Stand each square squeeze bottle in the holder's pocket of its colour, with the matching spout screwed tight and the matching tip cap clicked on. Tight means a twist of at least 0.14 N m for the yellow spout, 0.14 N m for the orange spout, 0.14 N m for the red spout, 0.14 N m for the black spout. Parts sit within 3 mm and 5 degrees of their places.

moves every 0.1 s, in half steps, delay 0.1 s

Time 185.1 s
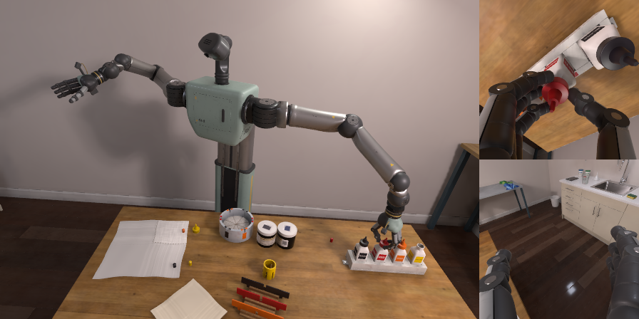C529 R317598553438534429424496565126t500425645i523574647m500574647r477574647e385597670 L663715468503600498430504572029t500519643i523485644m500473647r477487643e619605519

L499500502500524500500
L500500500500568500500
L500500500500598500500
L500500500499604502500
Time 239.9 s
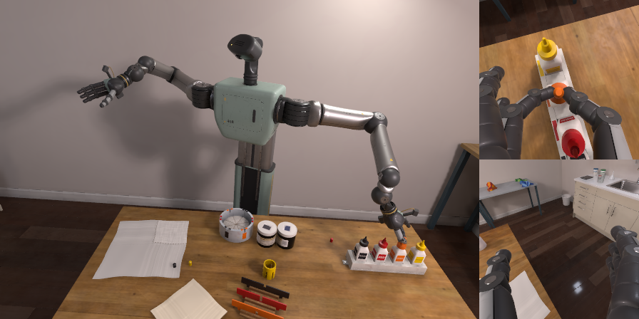C529 R351598543444534425419497559126t500425645i523574647m500574647r477574647e411597665 L681707466556581483463507408007t500512644i523424646m500488645r477424645e656610541

L502510501t500478489m500535479
Li500499500
L501502498500500500500
Lm500534479
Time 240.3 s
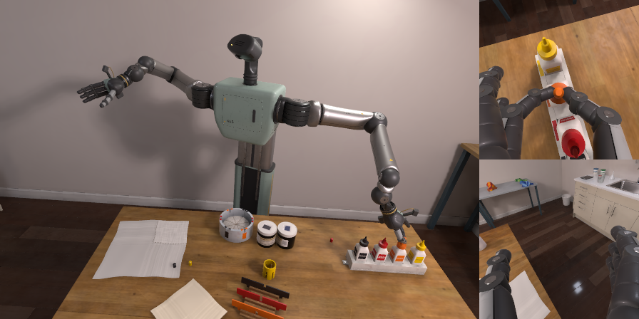C529 R351598543444534425419497559126t500425645i523574647m500574647r477574647e411597665 L681708466556581483463507408006t500512644i523422646m500489645r477422645e656610541

hold
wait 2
L500500500
hold
hold
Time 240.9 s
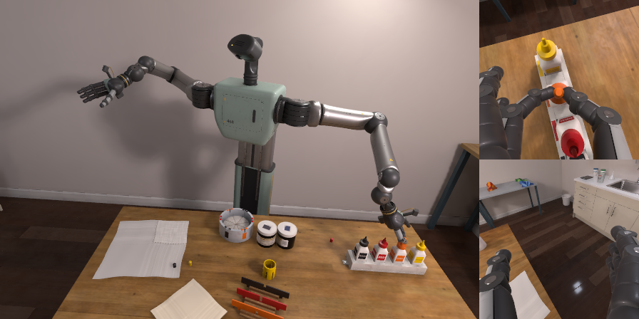C529 R351598543444534425419497559126t500425645i523574647m500574647r477574647e411597665 L681707466556581483463507408006t500512644i523422646m500488645r477422645e656609541

hold
L500500500
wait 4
L499502502t500488495m500519492
L499508504t500499500m500501500
L499510504t500501500m500499500
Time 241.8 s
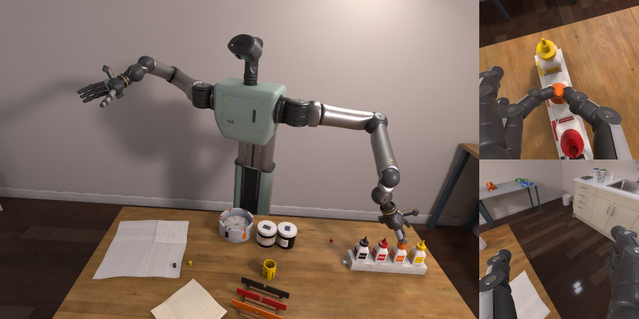C529 R351598543444534425419497559126t500425645i523574647m500574647r477574647e411597665 L681707466556581483463507408007t500512644i523422646m500488646r477422645e656609541

L499510502
Lt500501500m500501499
Lt500501500m500500499
Lt500506500i500498499m500496500r500498499
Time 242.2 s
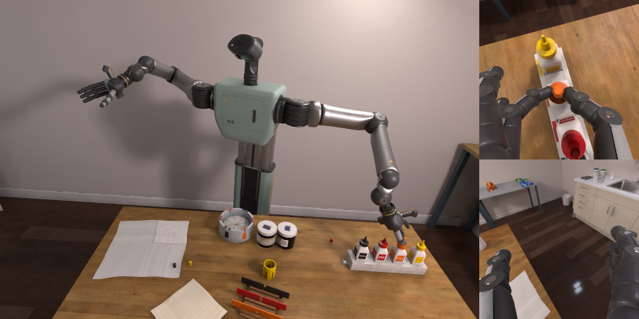C529 R352598543444534425419497559126t500425645i523574647m500574647r477574647e411597665 L681709466556581483463507408011t500514645i523422646m500486646r477422645e656609541

Lt500512500i500487493m500491501r500487493
Li500483490m500491501r500486492
Lt500506500i500483489m500495501r500486492
Li500488491r500487491
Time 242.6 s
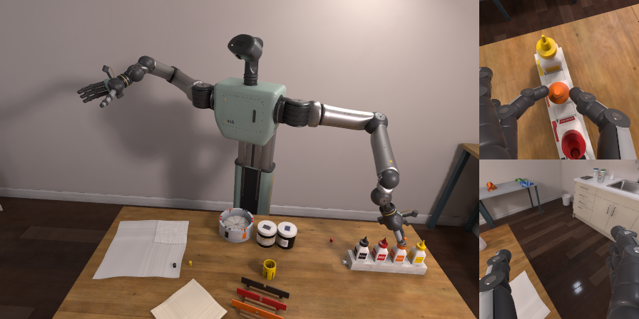C529 R352598543443534425419497559126t500425645i523574647m500574647r477574647e411597665 L681709466556581483462507408029t500524645i523409638m500478646r477411639e656609541

Li500491493r500490492
hold
Li500497497r500496496
L500484500i500499499r500496496
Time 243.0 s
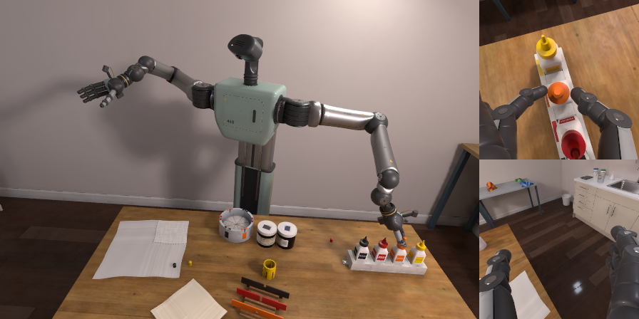C529 R352598543444534425419497559126t500425645i523574647m500574647r477574647e411597665 L681709466556581483463507408030t500524645i523398630m500477647r477402633e656609541

L498460499500502500500i500499499r500496496
L483448493502510501500e502496521
L458448480502522501500e501500519
L433460465500526500500
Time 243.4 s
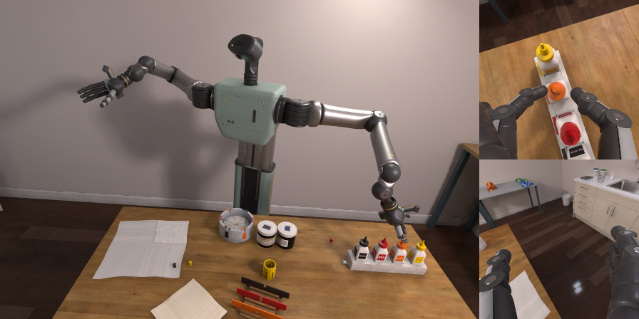C529 R352598543443534425419497559126t500425645i523574647m500574647r477574647e411597665 L679701465555582481457507410030t500524645i523398629m500477647r477403634e656609544

L414478453500524500500
L403492446500522500500r500496496
L401500445500520500500e494504434
L400500449500520500500
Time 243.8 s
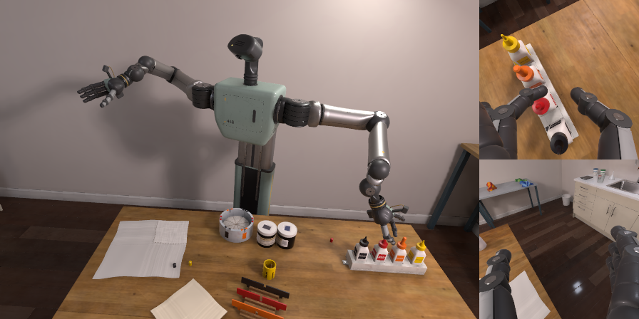C529 R351598543443534425419497559126t500425645i523574647m500574647r477574647e411597665 L659696455550581471441507419030t500524645i523398629m500477647r477403634e656607537

L401498453499522502500
L397500461499524502500r500496497
L398500463500524500500
L396500464500524500500
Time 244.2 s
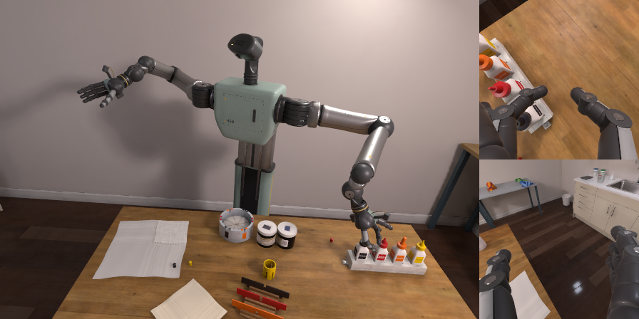C529 R352598543443534425419497559126t500425645i523574647m500574647r477574647e411596665 L637696444544581462429507430030t500524645i523398629m500477647r477402633e653607522

L395500468500524500500r500496496
L392498472500524500500
L391498474499524502500r500496497
L392498478499524502500r500498498
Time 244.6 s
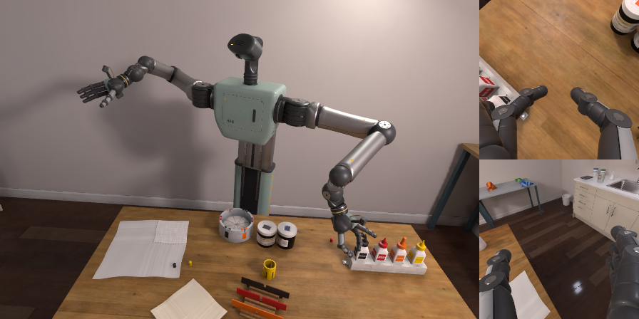C529 R351598542443534425419497559126t500425645i523574647m500574647r477574647e411596665 L613696437537581455417507445030t500524645i523398629m500477647r477401632e645606504

L393498480500522500500r500497497
L392498484502524501500
L389500488502524501500e435494428
Re498504499 L390500492500524500500e429492428
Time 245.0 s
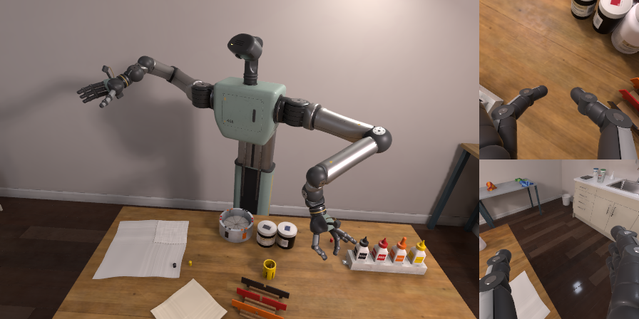C529 R351598542444534425419497559126t500425645i523574647m500574647r477574647e411596665 L588696433528582450408507461030t500524645i523398629m500477647r477398629e634605488

L390498494499524502500
L388498500499524502500e424490439
L389498502499522502500e412480442
L391498505500524500500e412486450
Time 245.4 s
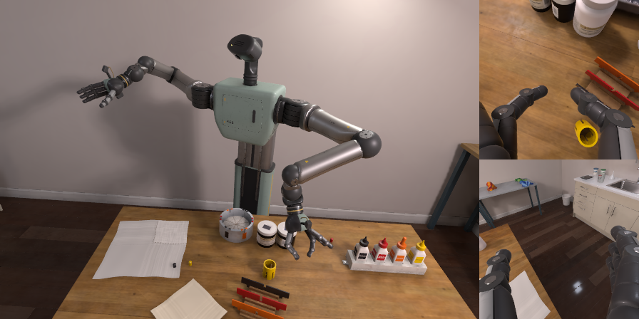C529 R351598543444534425419497559126t500425645i523574647m500574647r477574647e411597665 L563696432518582445403507478030t500524645i523398629m500477647r477397629e617604474

L390498507500524500500e407482455
L391498511500524500500e405480463
L392498513500524500500e413494471
L393500518499524502500e419502477
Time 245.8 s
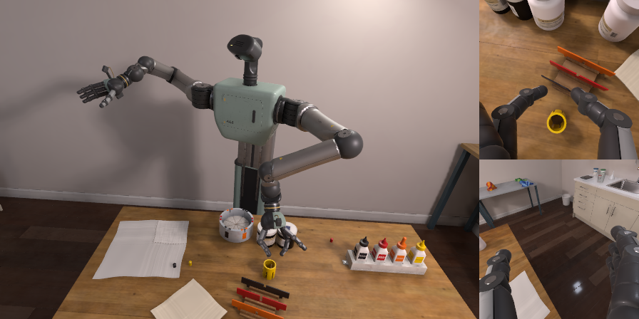C529 R351598543444534425419497559126t500425645i523574647m500574647r477574647e411597665 L539696434509582443400507496030t500524645i523398629m500477647r477397629e596600464

L392502522499524502500
L395506525500526500500
L396512529502526501500
L398522530501526502500
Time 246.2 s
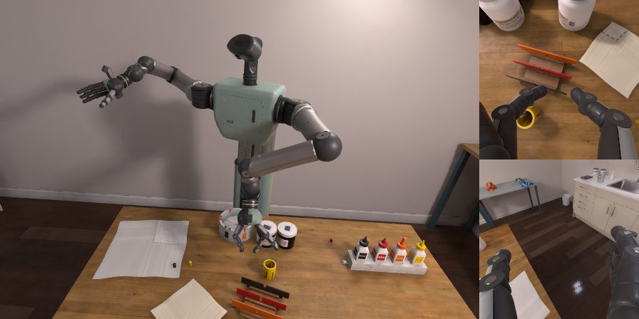C529 R351598543443534425419497559126t500425645i523574647m500574647r477574647e412597665 L514698438498582442401508515030t500524645i523398629m500477647r477397629e578601460

L404532531499526502500
L407542534499526502500
L411550535499524502500
L419556536499524502500
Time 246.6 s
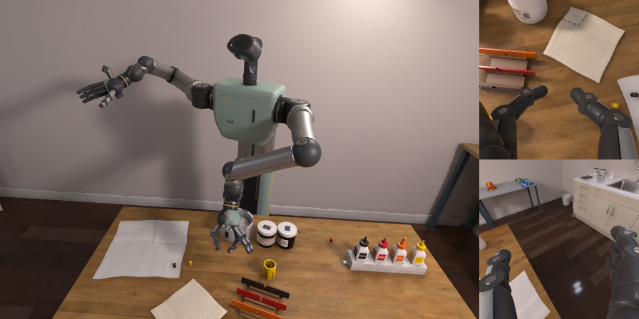C529 R351598543444534425419497559126t500425645i523574647m500574647r477574647e412597665 L492706446486582444406507533030t500524645i523398629m500477647r477397629e562607459

L421564538500524500500
L425566537500524500500
L427568538499524502500
L430570536499522502500
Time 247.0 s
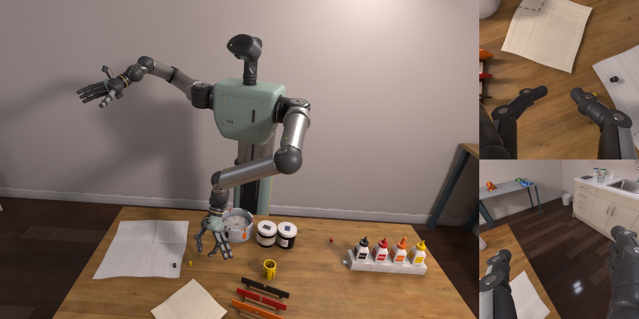C529 R351598543444534425419497559126t500425645i523574647m500574647r477574647e412597665 L474720454477582447413507549030t500524645i523398629m500477647r477397629e548616463

L434568535501520502500
L446562530501520502500
L464548519499516502500
L483530510499512502500
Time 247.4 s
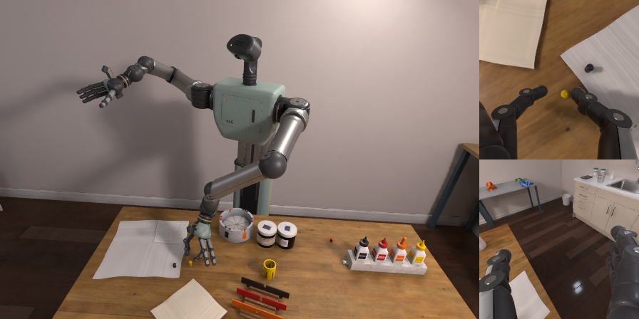C529 R351598543444534425419497559126t500425645i523574647m500574647r477574647e412597665 L460735461469582452422507562030t500524645i523398629m500477647r477397629e537625468

L497512503
hold
hold
hold
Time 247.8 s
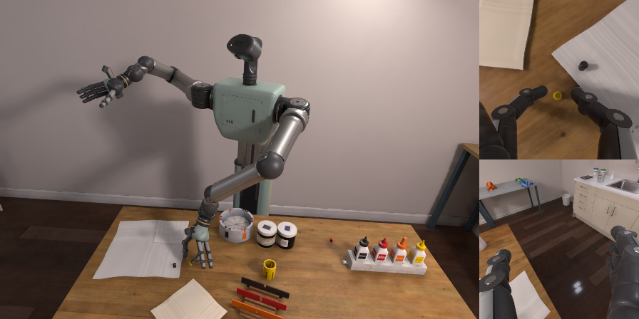C529 R351598543444534425419497559126t500425645i523574647m500574647r477574647e412597665 L458738462467582453424506565030t500524645i523398629m500477647r477397629e535627470

hold
hold
L506498502
hold
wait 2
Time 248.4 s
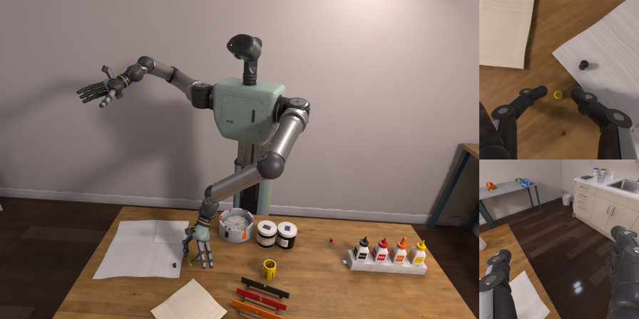C529 R351598543444534425419497559126t500425645i523574647m500574647r477574647e412597665 L459738462467582453424506565030t500524645i523398629m500477647r477397629e535627470

L504512501
L507524504
L505526504e500526508
L504522501e504528507
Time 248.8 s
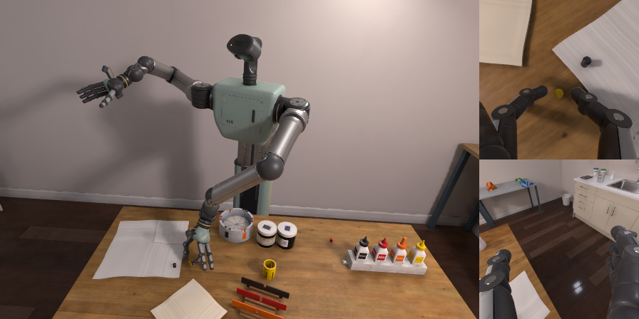C529 R351598543444534425419497559126t500425645i523574647m500574647r477574647e412597665 L459741462467582453424507565030t500524645i523398629m500477647r477397629e535629470

L504514501
L504502501500500500500
hold
hold
Lt500498500m500502500
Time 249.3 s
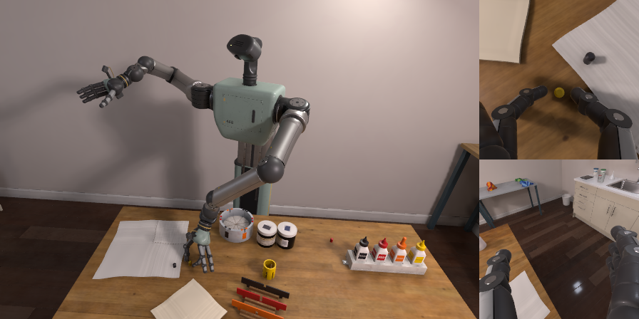C529 R351598543444534425419497559126t500425645i523574647m500574647r477574647e411597665 L459744462467582453424507565030t500524645i523398629m500477647r477397629e536632471

Lt500495500m500505500
Lm500505500
Lt500495500m500505500
Lt500495500m500505500
Lt500495500m500505500
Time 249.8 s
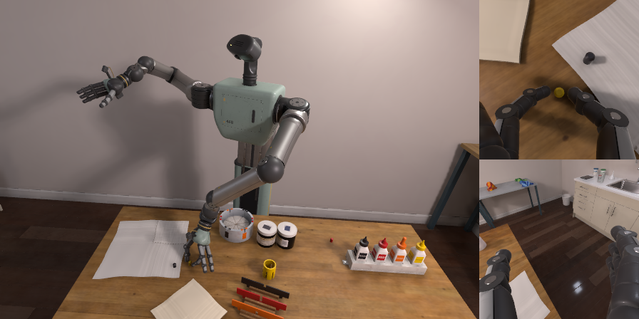C529 R351598543444534425419497559126t500425645i523574647m500574647r477574647e411597665 L459744462467582453424507565021t500520645i523398629m500482647r477397629e536632471

Lt500495500m500505500
Lt500495500m500505500
Lt500498500m500506500
Lt500492497i500502502m500514494r500502502
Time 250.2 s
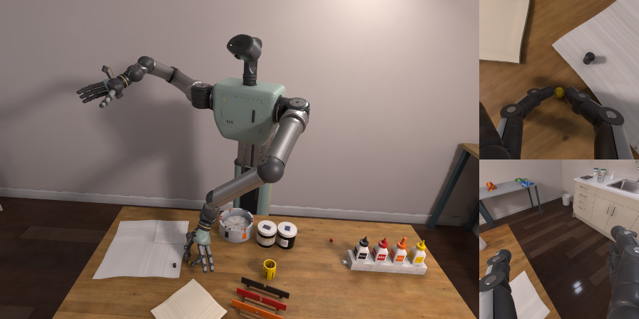C529 R351598543444534425419497559126t500425645i523574647m500574647r477574647e411597665 L459744462467582453424507565011t500515645i523398629m500487647r477397629e536632471

Lt500483492i500506505m500526485r500506505
Lt500476487m500535477r500506505
Lt500476487i500506505m500533479r500506505
Lt500475487i500506505m500534479r500506505
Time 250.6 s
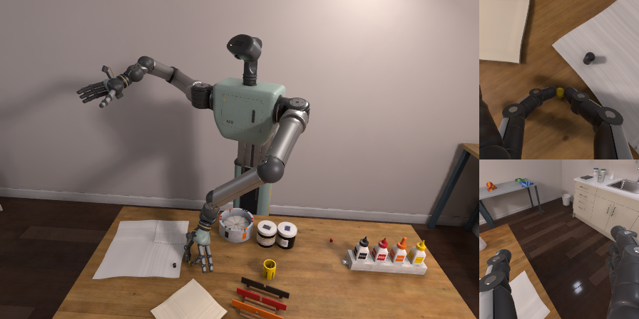C529 R351598543444534425419497559126t500425645i523574647m500574647r477574647e411597665 L459744462467582453424507565007t500514645i523402633m500490646r477402633e536632471

Li500507505r500507505
Li500507505r500507505
Li500506504r500507504
Li500506504r500507504
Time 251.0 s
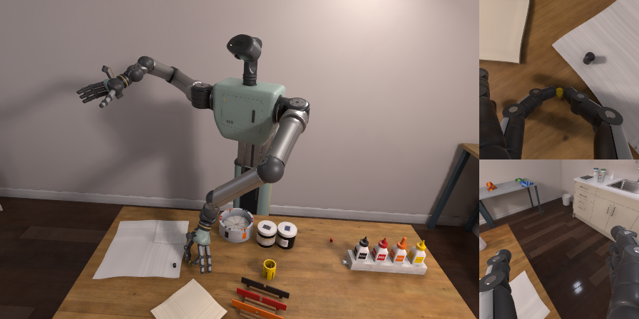C529 R351598543444534425419497559126t500425645i523574647m500574647r477574647e411597665 L459744462467582453424507565007t500514644i523409639m500489646r477409639e536632471

hold
L502496501r500506503
L507476498500498500500
L516454494500496500500
